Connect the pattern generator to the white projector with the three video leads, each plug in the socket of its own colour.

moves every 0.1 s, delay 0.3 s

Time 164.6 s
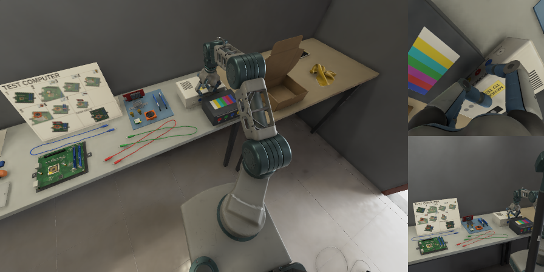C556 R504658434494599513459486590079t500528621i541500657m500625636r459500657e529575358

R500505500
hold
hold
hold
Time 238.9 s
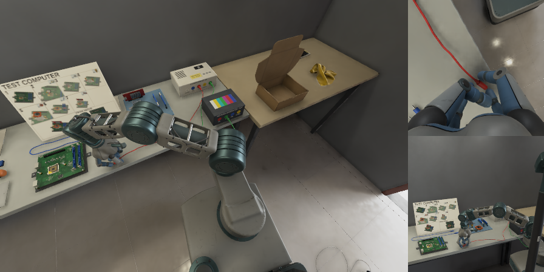C556 R393677338508600506424509436000t500528621i518500657m500545657r482500657e455589320

Ri485500491r515500492
Ri484500490r516500491
hold
hold
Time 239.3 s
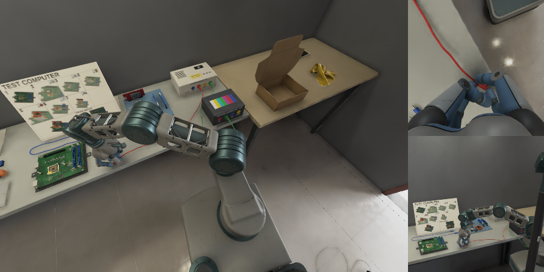C556 R393677338508600506424509436000t500528621i510500654m500545657r489500654e455589320

Rm500499501r515500491
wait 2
R501491500500501500500
R503481501500503501500
R507473502499507503500m500500499
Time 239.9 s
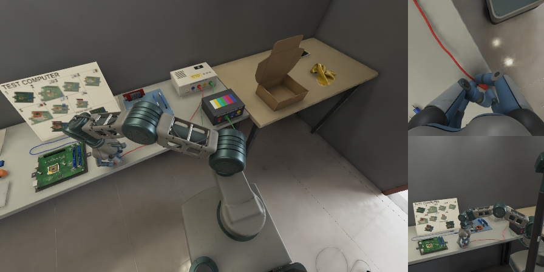C556 R393677338508600506424509436000t500528621i510500654m500545658r490500654e455589320

R512470503497511504500
R514473504496514505500
R514478504496514505500
R513481503496514505500
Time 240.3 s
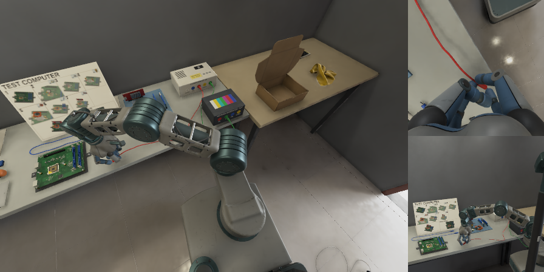C556 R395670338506600505421508439000t500528621i510500654m500545658r490500654e459585320

R514483503497514505500
R514485504497514506500
R513486504497514506500e527489505
R512487504498513505500e523492503
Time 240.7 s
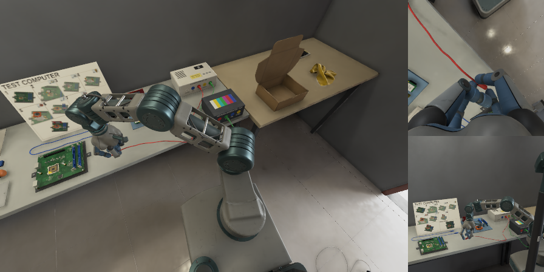C556 R400660339498600500410498456000t500528621i510500654m500545657r490500654e469577324

R511489503498511504500
R508492501499508503500
R506495501499505502500
R503497501499503501500
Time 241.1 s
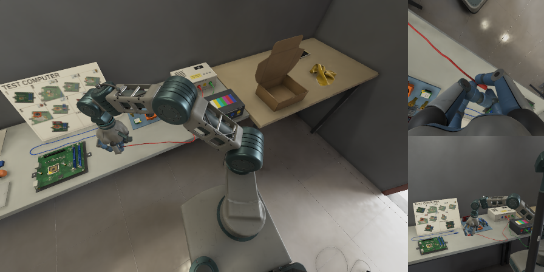C556 R406655340490599498404490476000t500528621i510500654m500545657r490500654e480573325

hold
R500500500500500500500
hold
Rm500513500
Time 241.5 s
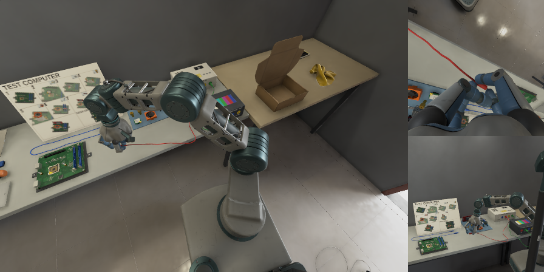C556 R408653341486599497402486485000t500528621i510500654m500545657r490500654e485571325

Rm500519501
Rm500519501
Rm500519499
Rm500519498
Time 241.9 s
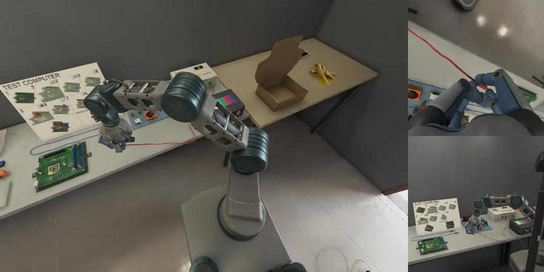C556 R408653341486599497402486485000t500528621i510500654m500547657r490500654e485571325

Rm500519497
Rm500519496
Rm500519494
Rm500519493
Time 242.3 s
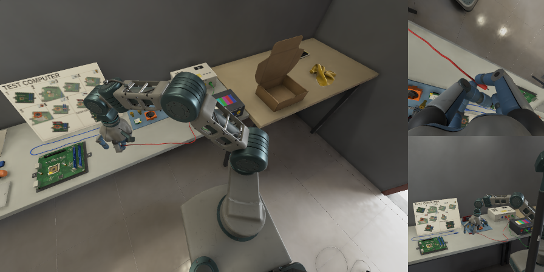C556 R408653341486599497402486485024t500528621i510500654m500571658r490500654e485571325

Rm500515494
Rm500511496
hold
hold
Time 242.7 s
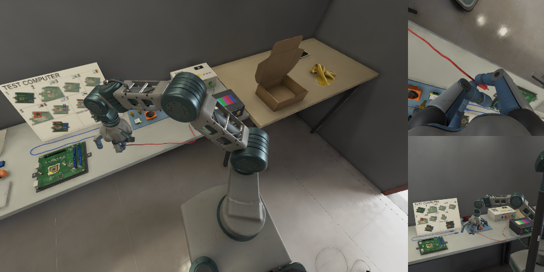C556 R408653341486599497402486485047t500528621i510500654m500594652r490500654e485571325

Rm500500502
Rm500507497
Rm500508496
Rm500509495
Rm500507496
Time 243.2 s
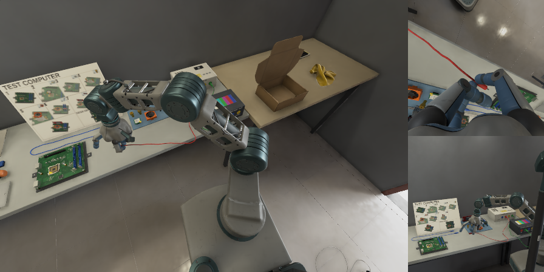C556 R408653341486599497402486485058t500528621i510500654m500605648r490500654e485571325

Rm500506497
Rm500506497
Rm500506497
hold
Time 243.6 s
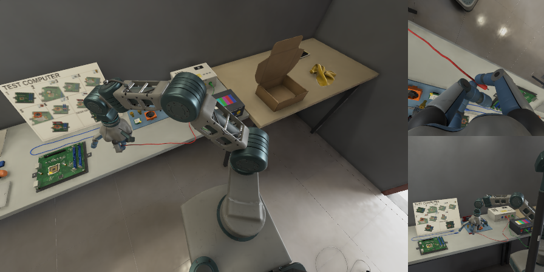C556 R408653341486599497402486485067t500528621i510500654m500614644r490500654e485571325

hold
R510499504500504501500
R522499507500507502500
R537498511500511502500
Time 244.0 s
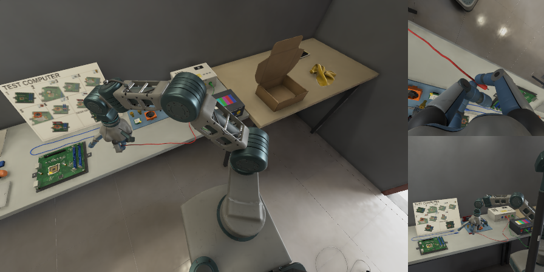C556 R408653341486599497402486485074t500528621i510500654m500621640r490500654e485571325

R546497513500514503500
R550497514500516503500
R551497515500517503500
R550498515500516502500
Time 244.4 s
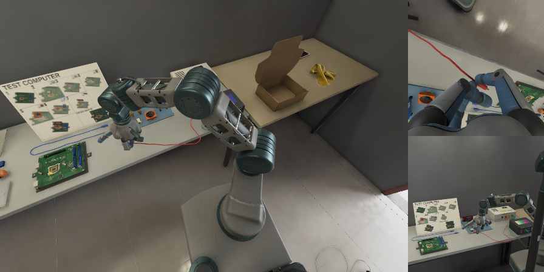C556 R419652344483599500401483497075t500528621i510500654m500621640r490500654e493567324

R550498515500516502500
R550498515500516502500
R550498514501516503500e540491487
R550500514501516503500e538493486
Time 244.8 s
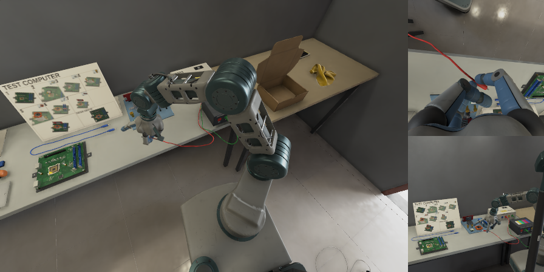C556 R440651350479598505404479520075t500528621i510500654m500621640r490500654e513560321

R550502514501516502500
R549506515501516502500
R548509515501516502500
R549511514501516502500
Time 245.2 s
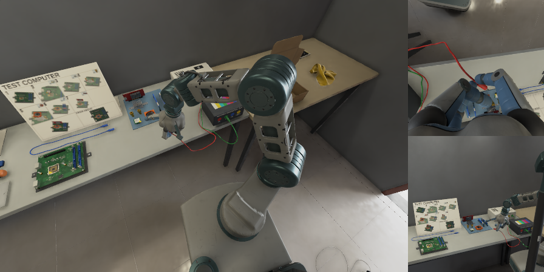C556 R462650357476596511413474542075t500528621i510500654m500621640r490500654e530555316

R549512514502516501500
R548513514502516501500
R548513514502515502500
R548513514502515502500
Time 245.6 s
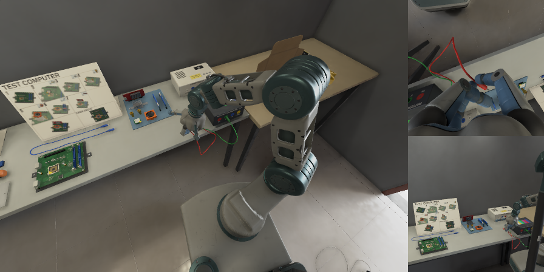C556 R483655362477595519426470561075t500528621i510500654m500621640r490500654e541552311

R548513514503516501500
R547515514503515501500e512505496
R545516514502514501500
R540517514502511501500
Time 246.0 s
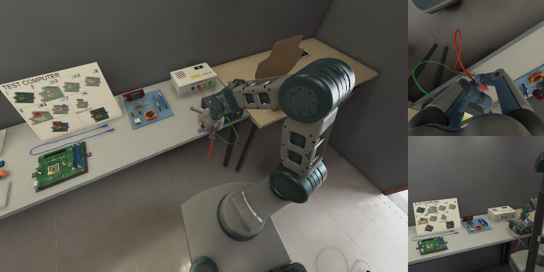C556 R503660368479594527443466575075t500528621i510500654m500621640r490500654e549552308

R532518514501508500500
R522516511501505500500
R513512507
R506508504
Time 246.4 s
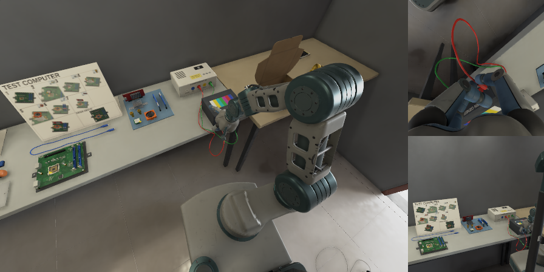C556 R522667374483593533458463583075t500528621i510500654m500621640r490500654e554554308

hold
hold
hold
hold
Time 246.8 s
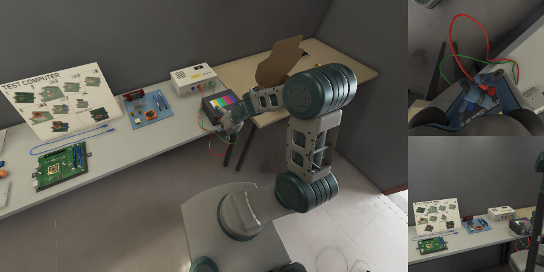C556 R527672377484593534461462584075t500528621i510500654m500621640r490500654e555556312

hold
R499499502
R498499505499501500500
R497499507498501499500
R496499507
R497499507
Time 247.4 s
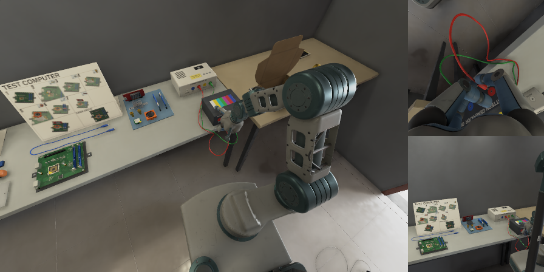C556 R527672378484593534461462584075t500528621i510500654m500621640r490500654e554556312

R499501506
R499502505
R498502505
R498500504
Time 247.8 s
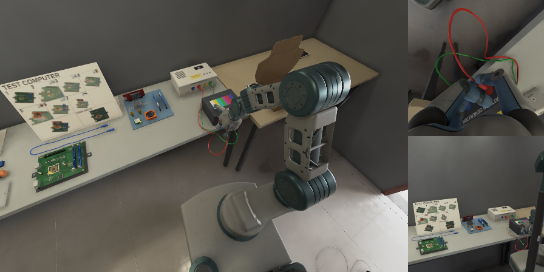C556 R525671380485593533461464585075t500528621i510500654m500621640r490500654e553557315

R499499503
R499498502
R499498502
R499497502
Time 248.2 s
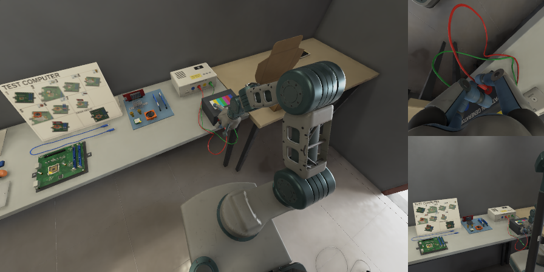C556 R525672382485593533461464585075t500528621i510500654m500621640r490500654e553557317

R499497502
hold
hold
hold
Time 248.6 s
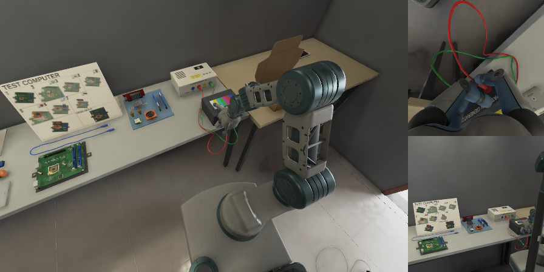C556 R525671383486593533461464585075t500528621i510500654m500621640r490500654e553557317

hold
R498500503
R497500505
R497500506
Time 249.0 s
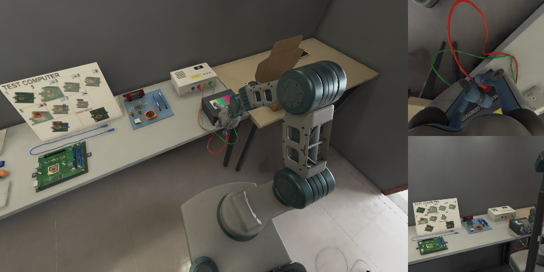C556 R524671383486593533461464585075t500528621i510500654m500621640r490500654e553557316

R497499506
R496499507
R496499507
R496499508
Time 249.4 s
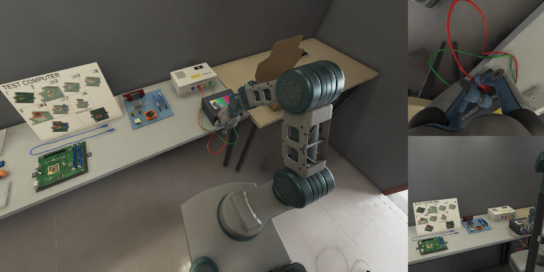C556 R524671384486594532461465585075t500528621i510500654m500621640r490500654e552557317

R496499508
hold
hold
R498500504m500505495
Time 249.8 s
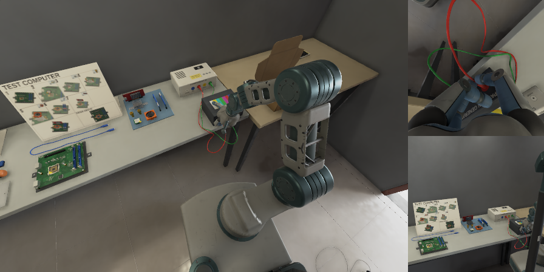C556 R523671385486594532461465585075t500528621i510500654m500621640r490500654e552558319

R499500501
R500500500
R500500499
R500500499
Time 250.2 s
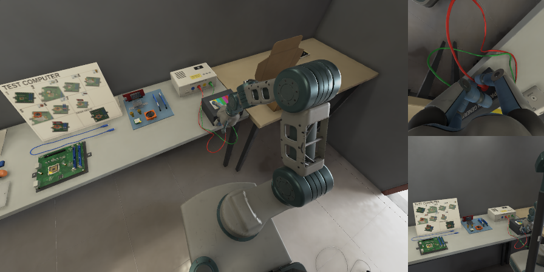C556 R523671385486594532461465585077t500528621i510500654m500624638r490500654e552558319

hold
hold
R500500499
R501500499
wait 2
Ri508500500r492500500
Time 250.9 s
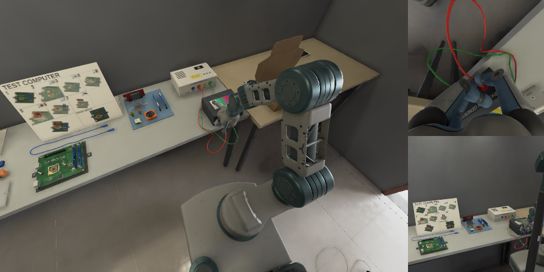C556 R524671385485593533461464585078t500528621i510500654m500625637r490500654e552557318

hold
Ri508500500r492500500
R500500500i507500501r493500501
Ri503500502r498500502
Ri500500503
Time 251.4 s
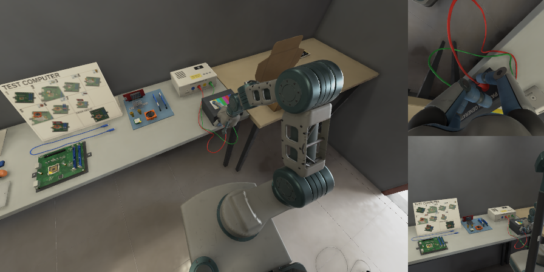C556 R524671385485593533461464585078t500528621i515500654m500625637r484500654e552557318

Ri498500502r502500502
Ri498500502
Ri499500501r501500501
hold
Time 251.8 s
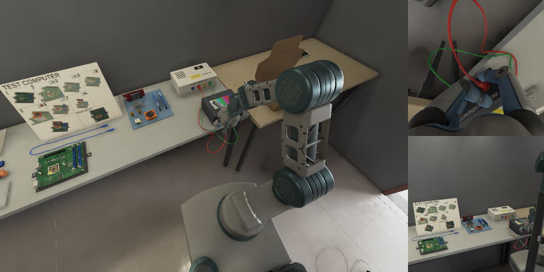C556 R524671385485593533461464585078t500528621i519500656m500625637r481500656e552557318

hold
R499491499499500500500
R497481498499501500500
R490472494497504499500
R483468490494507497500
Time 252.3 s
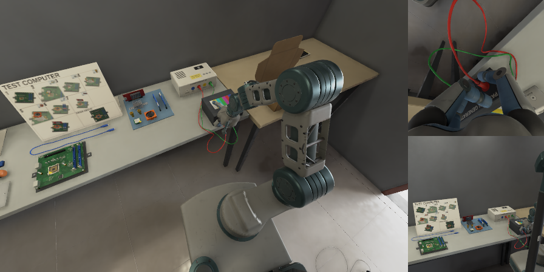C556 R524671384485593533461464585078t500528621i518500657m500625637r482500657e552557318

R478470488491510496500
R476477487490511497500
R477484488491510497500
R480488490492508497500
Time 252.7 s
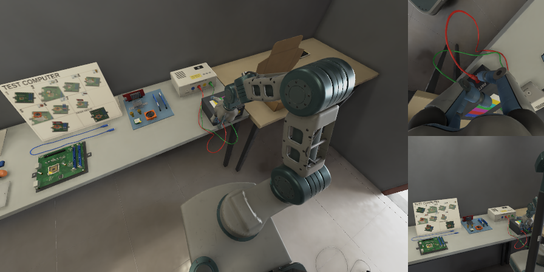C556 R519659381490595528467470589078t500528621i518500657m500625637r482500657e552553312

R484492492494506498500
R490494495496505499500
R495497497
R498499499
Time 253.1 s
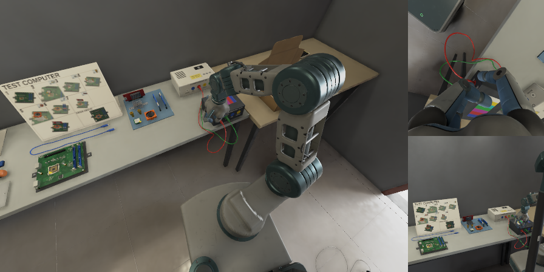C556 R510652376496599517478483596078t500528621i518500657m500625637r482500657e548552313

hold
hold
Rm500487511
Rm500483513
Rm500483512
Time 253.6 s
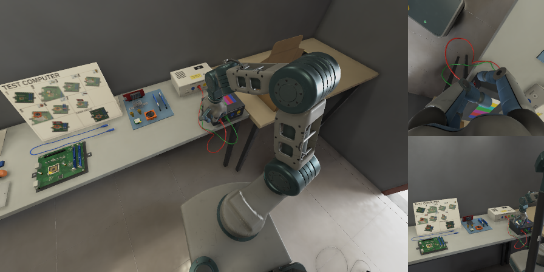C556 R508651375497599515482485597078t500528621i518500657m500625637r482500657e546552314

Rm500482511
Rm500482509
Rm500481509
Rm500481507
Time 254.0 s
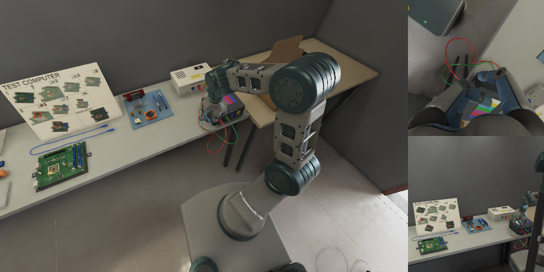C556 R508651375497599515482485597062t500528621i518500657m500609649r482500657e546552314

Rm500480506
Rm500481505
Rm500484503
Rm500488501
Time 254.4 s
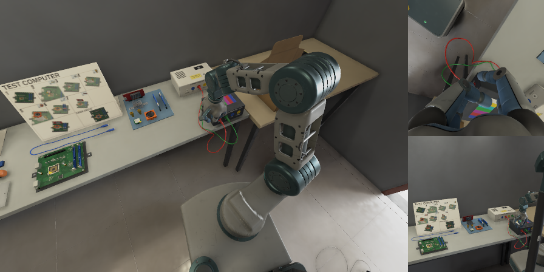C556 R508651375497599515481485597040t500528621i518500657m500586659r482500657e546552314

Rm500492500
Rm500493499 B501500500
Rm500493499 B509500500
Rm500493499 B523500500
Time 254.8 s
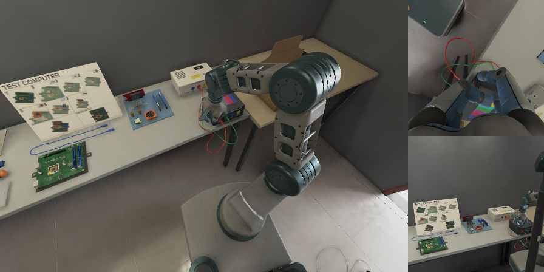C556 R508651375497599515481485597021t500528621i518500657m500568663r482500657e546552314

Rm500493499 B537500500
Rm500493498 B548500500
Rm500493498 B554500500
Rm500493498 B554500500
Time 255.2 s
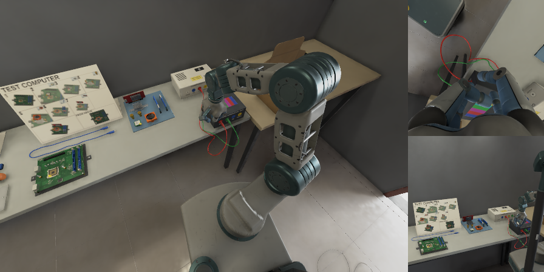C556 R508651375497599515481485597013t500528621i518500657m500560662r482500657e547552312

Rm500493498 B548500500
Rm500493497 B538500500
Rm500495498 B523500500
hold
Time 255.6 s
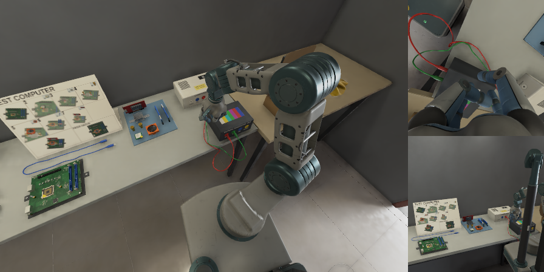C556 R508651375497599514481485597004t500528621i518500657m500551660r482500657e547552311

hold
hold
hold
hold
